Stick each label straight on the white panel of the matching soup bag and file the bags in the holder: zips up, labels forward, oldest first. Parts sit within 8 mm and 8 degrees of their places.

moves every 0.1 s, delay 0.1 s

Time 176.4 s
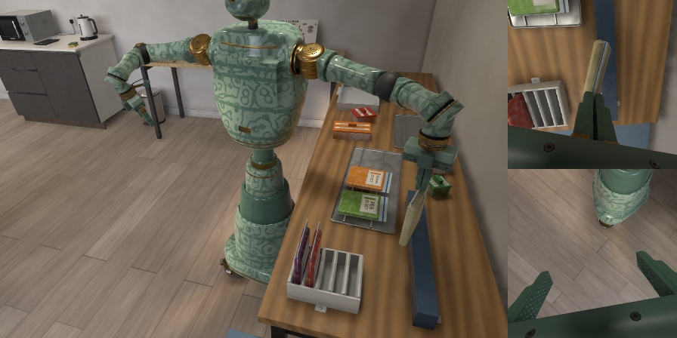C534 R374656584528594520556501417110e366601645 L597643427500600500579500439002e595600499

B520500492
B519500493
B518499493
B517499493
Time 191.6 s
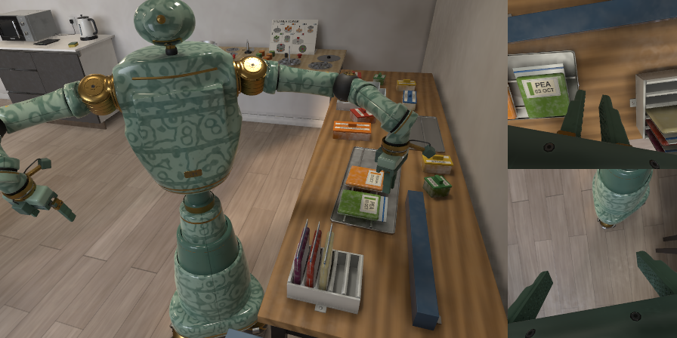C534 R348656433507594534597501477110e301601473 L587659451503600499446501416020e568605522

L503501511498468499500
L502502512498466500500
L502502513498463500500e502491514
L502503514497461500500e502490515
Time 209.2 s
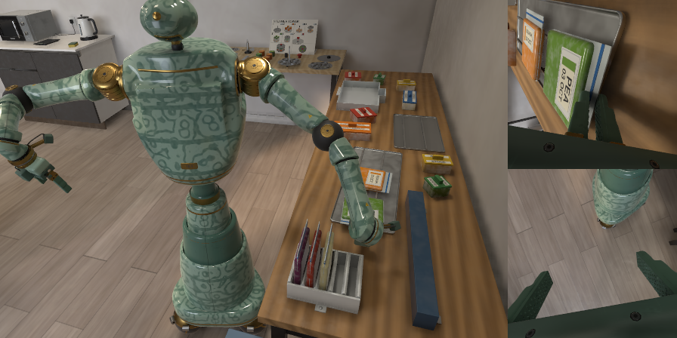C534 R331656471516594531588501453110e296601521 L577703464523563574481577439009e548623478

L503467507
L506461514498499501500
L508459521495499502500
L510461526491500504500
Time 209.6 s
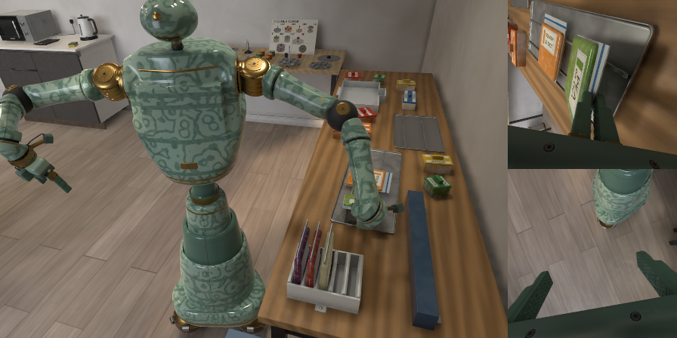C534 R331656470516594531588501453110e296601521 L579687469522566572481575437005e561609489

L510467528488500505500
L510475527485499506500
L508482523483499507500
L507482520483500507500
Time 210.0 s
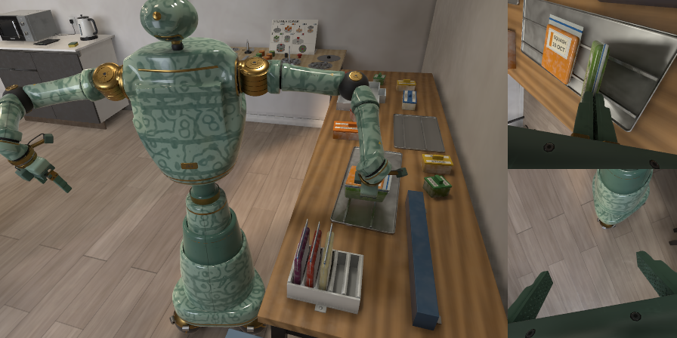C534 R331656471516594531588501453110e296601521 L582675480517582555476557422002e571598515

L507477519483500507500e507486559
L507471517483500506500e502491558
L505465514484500506500e497495554
L504466511484500506500
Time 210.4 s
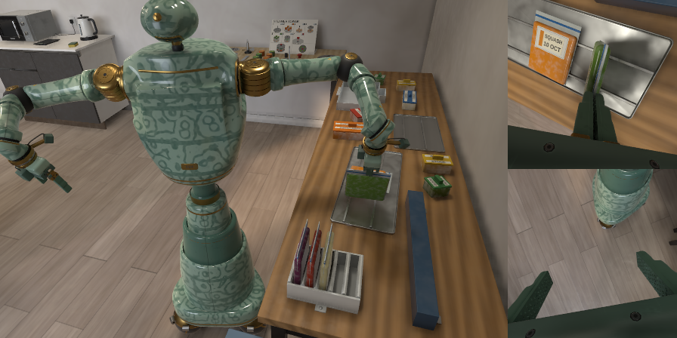C534 R331656471516594531588501453110e296601521 L585663487509595529472531409002e571593541

L504468511484500506500
L504464511486500506500
L504460510487499505500
L503464508490500503500e492501522
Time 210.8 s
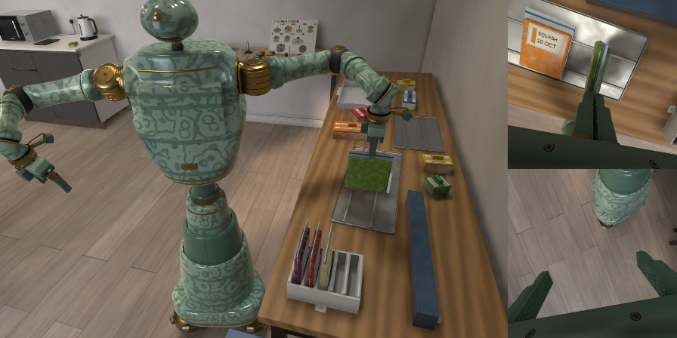C534 R332656471516594531588501453110e296601521 L586648492501600506471506405002e565592558

L502473505494500502500
L501485502
hold
L500498500
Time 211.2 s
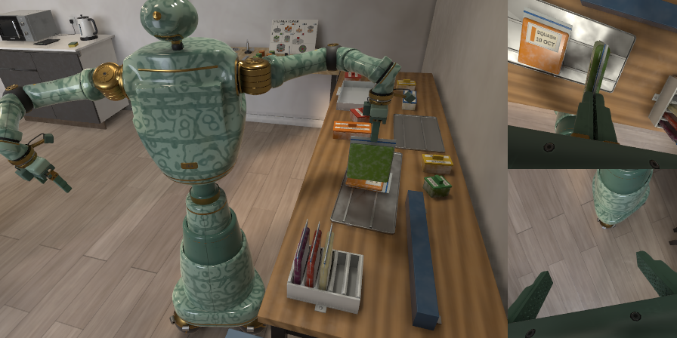C534 R332656471516594531588501453110e296601521 L587641493500600501471500404002e564592561

hold
L499499500
L497499496500496500500
L494499491500491500500
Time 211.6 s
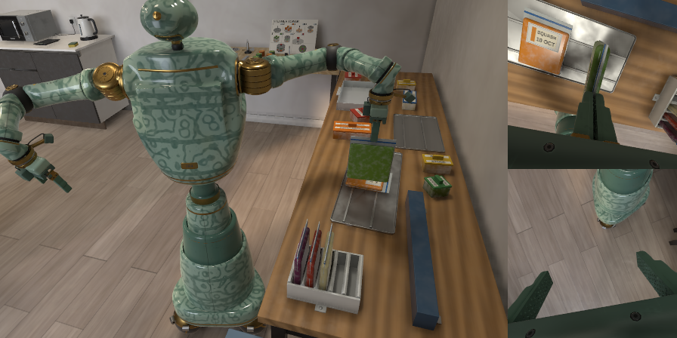C534 R332656471516594531588501453110e296601521 L586641492500600500475500403002e564592561

L490499485500485500500
L486499480500479500500
L484499476500475500500e506493482
L483500475500473500500e506494479
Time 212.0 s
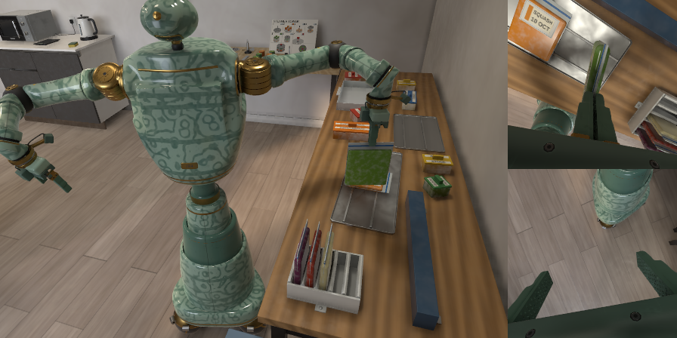C534 R331656471516594531588501453110e296601521 L580641482500600500508500400002e567588554

L482500474500473501500e506495477
L482500474500473501500e506497475
L482499474500473500500
L483499474500473500500
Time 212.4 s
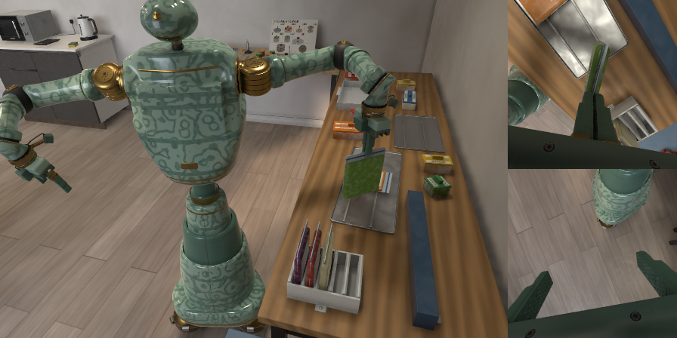C534 R332656471516594531588501453110e296601521 L574642472500600501543501410002e570587544

L483500475500472500500
L482500475499472500500
L482499474499473501500
L482499474500473501500
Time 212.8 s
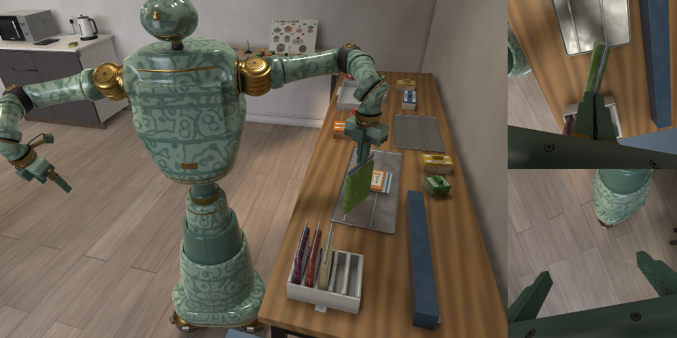C534 R332656471516594531588501453110e296601521 L567642458500600500580500439002e572587532

L482499473500474500500
L482499471500476500500
L481499466500482501500
L480499461499489500500
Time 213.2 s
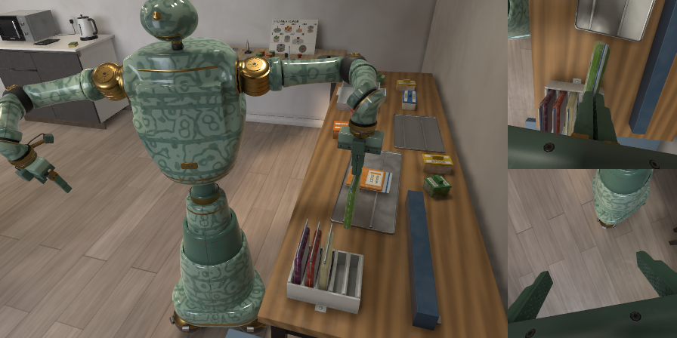C534 R332656471516594531588501453110e296601521 L559643444500600501594501467002e572593517

L480498456499495500500
L480498453
L480498454e480511453
L481499459
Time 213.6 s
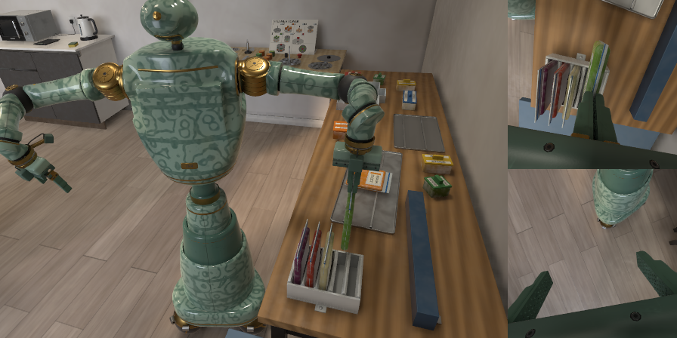C534 R332656470516594531588501453110e296601521 L553643425499600501595501470002e566600495

L483499465
L485500471
L490499479
L494499487
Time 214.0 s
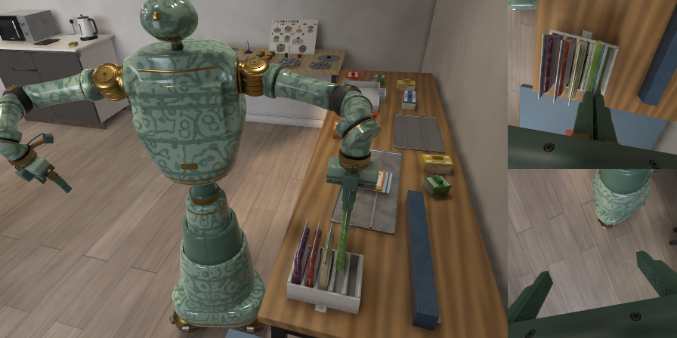C534 R331656470516594531588501453110e296601521 L547644411500600500595501470002e558602482

L497498494
hold
L500498501
hold
L500500500501500500500
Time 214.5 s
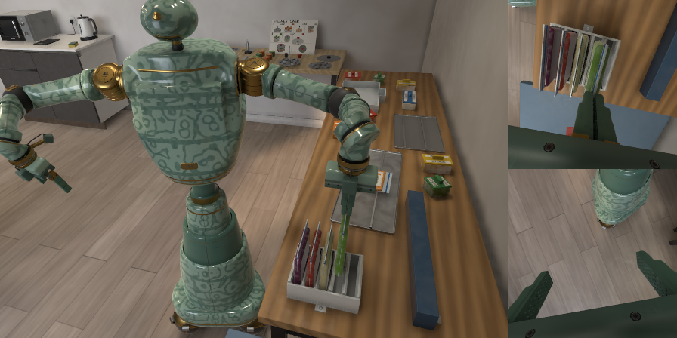C534 R331656471516594531588501453110e296601521 L546644410500600500595500470002e557602480

L500505498503500499500
L500512496506500497500
L500520496506500497500
L499523497505500498500
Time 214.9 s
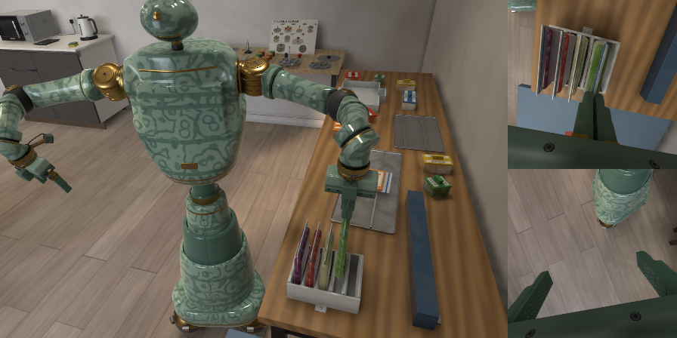C534 R331656470516594531588501453110e296601521 L547650408502600508595500469002e553604476

L499520499
L500515500
L499511498
L498508496
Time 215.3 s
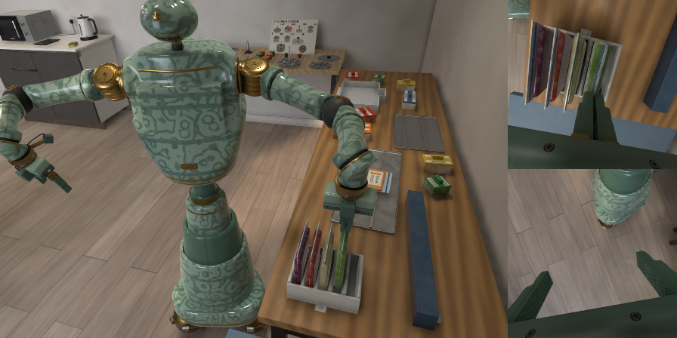C534 R332656471516594531588501453110e296601521 L546657408503599510595500469002e551607474

L498506495
L498505496498500500500
L500506501496500501500
L502509506495500502500
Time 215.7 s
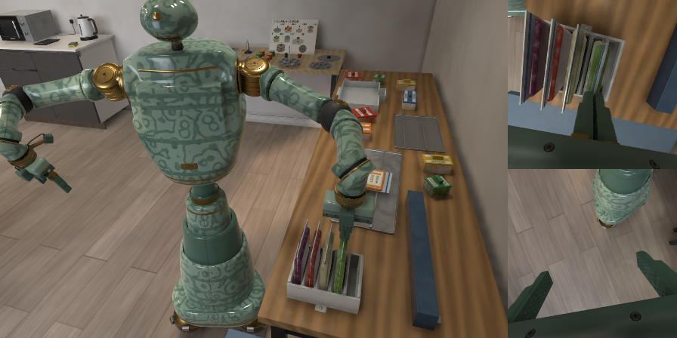C534 R331656470516594531588501453110e296601521 L546661406503600508595500469002e551609474

L503513508495500503500
L503517509496500502500
L502517508498500501500
L501515505499500501500
